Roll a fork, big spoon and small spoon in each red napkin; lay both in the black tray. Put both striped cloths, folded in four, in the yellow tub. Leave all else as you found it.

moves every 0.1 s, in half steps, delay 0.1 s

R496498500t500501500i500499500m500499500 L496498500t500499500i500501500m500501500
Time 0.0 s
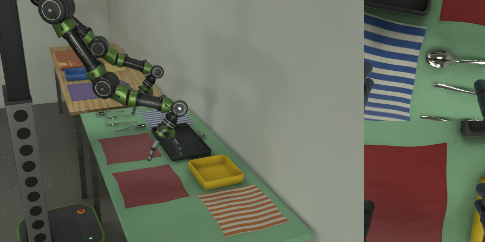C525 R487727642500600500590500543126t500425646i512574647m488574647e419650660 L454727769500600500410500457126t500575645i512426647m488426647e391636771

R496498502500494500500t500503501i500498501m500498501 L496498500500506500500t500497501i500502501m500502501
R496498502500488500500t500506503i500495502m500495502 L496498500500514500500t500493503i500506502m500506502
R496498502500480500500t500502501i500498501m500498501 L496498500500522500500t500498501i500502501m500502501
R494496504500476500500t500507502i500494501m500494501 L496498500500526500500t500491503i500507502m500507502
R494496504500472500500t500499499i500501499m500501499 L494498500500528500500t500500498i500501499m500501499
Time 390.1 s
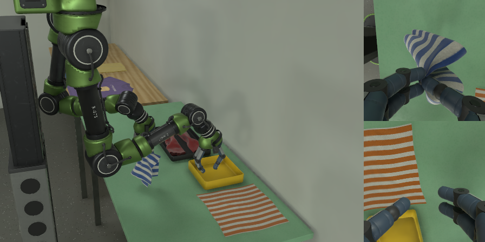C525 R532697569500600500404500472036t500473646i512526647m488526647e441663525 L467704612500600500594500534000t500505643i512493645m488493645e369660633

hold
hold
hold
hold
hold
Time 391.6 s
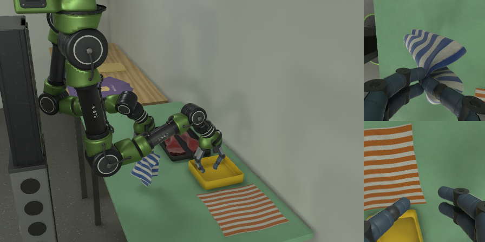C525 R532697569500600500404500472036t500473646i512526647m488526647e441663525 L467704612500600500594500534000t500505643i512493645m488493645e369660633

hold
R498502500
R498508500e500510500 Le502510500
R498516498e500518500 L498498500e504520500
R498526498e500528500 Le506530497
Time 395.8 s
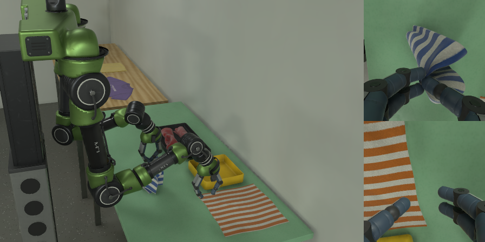C525 R531726569500600500404500472036t500473646i512526647m488526647e441693525 L473717612495600498593505535000t500505643i512493645m488493645e382693628

L529526513498500504500
L529528513499500506500
L531528513497500506500
L531526513
L531528513496500504500
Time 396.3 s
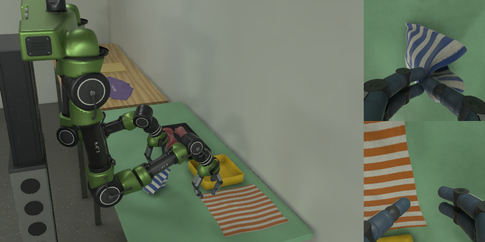C525 R531726569500600500404500472036t500473646i512526647m488526647e441693525 L479722614491600497593509535000t500505643i512493645m488493645e387694626

L529528513498500504500
L529528511499500506500
L529528511
L529526511498500504500
L529526511498500504500
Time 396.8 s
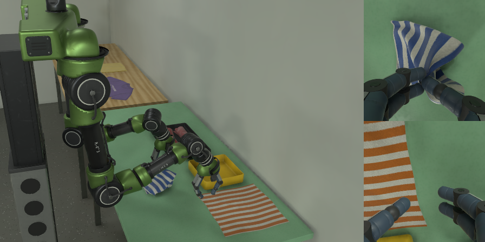C525 R531726569500600500404500472036t500473646i512526647m488526647e441693525 L485728617487599495593514535000t500505643i512493645m488493645e393694625

L529524511498500504500
L527522511498500504500
L527522511498500504500
L525520512498500504500
L523520510498500504500
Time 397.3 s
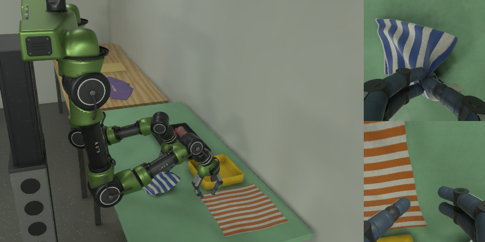C525 R531726569500600500404500472036t500473646i512526647m488526647e441693525 L491733619484599494592517535000t500505643i512493645m488493645e400694624

L523516510498500504500
L523516510498500504500
L523514510
L521514508498500502500
L519514506498500502500
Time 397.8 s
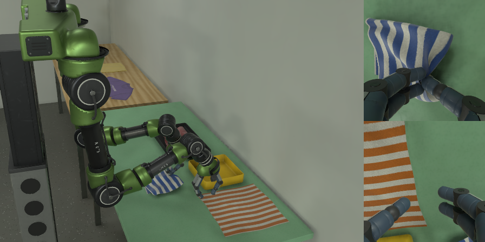C525 R531726569500600500404500472036t500473646i512526647m488526647e441693525 L496737621481598493592521534000t500505643i512493645m488493645e405693624

L517512506498500502500
L517512506498500504500
L517510506
L517510506
L511506505500500502500
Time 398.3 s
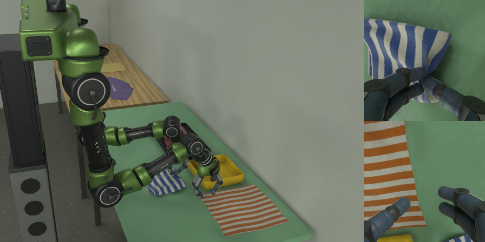C525 R531726569500600500404500472036t500473646i512526647m488526647e441693525 L500739622478597492591523534000t500505643i512493645m488493645e410693624

hold
hold
hold
L502492502500500498500
L506486503502500496500
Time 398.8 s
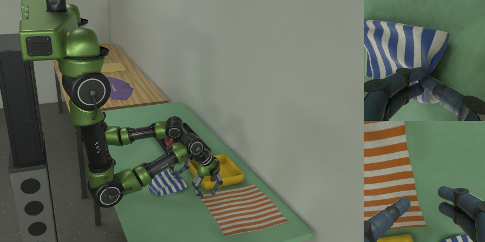C525 R531726569500600500404500472036t500473646i512526647m488526647e440693525 L501740623477597492591524534000t500505643i512493645m488493645e412692624

L511482505501500494500
L511480505501500494500
L513478505501500494500
L513478507501500494500
L515478507501500494500
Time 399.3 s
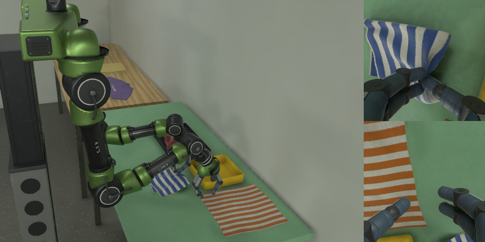C525 R531726569500600500404500472036t500473646i512526647m488526647e440693525 L504737624481598493592521534000t500505643i512493645m488493645e412692624

L515478507503500494500
L517476506503500492500
L519474508503500492500
L521472508503500492500
L523472510503500492500
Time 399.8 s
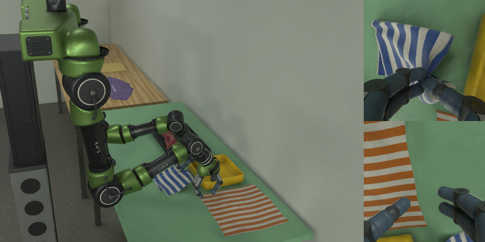C525 R531726569500600500404500472036t500473646i512526647m488526647e440693525 L507733625486599494592515535000t500505643i512493645m488493645e414692624

L525474512
L527476511501500494500
L529480513502500496500
L531484513
L536488515
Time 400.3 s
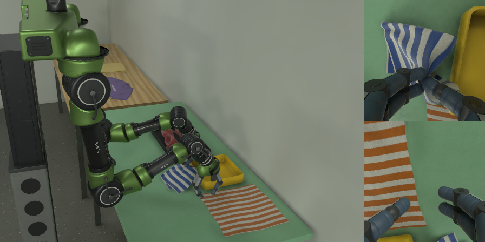C525 R531726569500600500404500472036t500473646i512526647m488526647e440693525 L513728628490599496593511535000t500505643i512493645m488493645e418691624

L540490516
L542494518
L544494518
L544496518
L544496518
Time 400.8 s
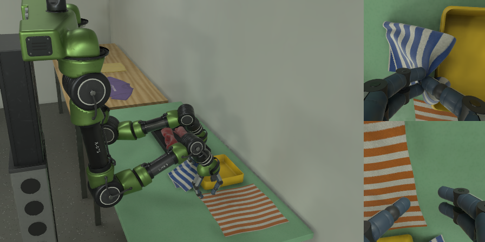C525 R532726569500600500404500472036t500473646i512526647m488526647e440693525 L521727631490599496593511535000t500505643i512493645m488493645e425689625

L544500518
L544504516500500500500
L542508516498500502500
L542510516498500504500
L540514516497500506500
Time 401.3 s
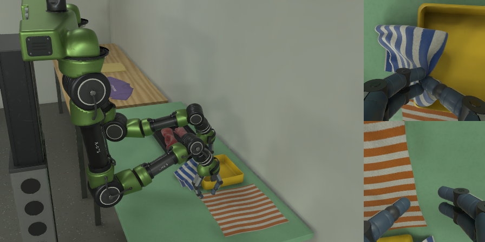C525 R531726569500600500404500472036t500473646i512526647m488526647e440693525 L530728634489599495593512535000t500505643i512493645m488493645e434685626

L538516516497500506500
L538514516497500506500
L536514515
L533512513498500504500
L531512513
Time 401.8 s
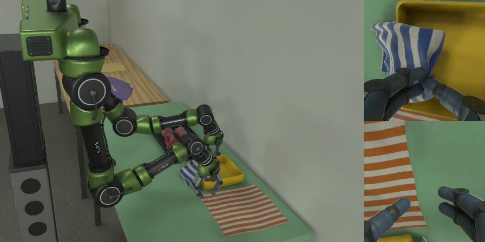C525 R532726569500600500404500472036t500473646i512526647m488526647e440693525 L538731637484599493592517535000t500505643i512493645m488493645e444680628

L531510513500500502500
L527510513500500502500
L527508511
L525508512498500502500
L523508510
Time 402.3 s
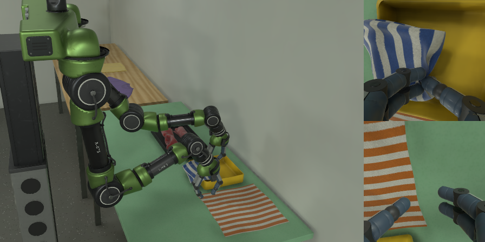C525 R531726569500600500404500472036t500473646i512526647m488526647e440693525 L544733639482598493592519534000t500505643i512493645m488493645e451675629

L523506510
L521508508
L521506508500500500500
L519508508
L519506508
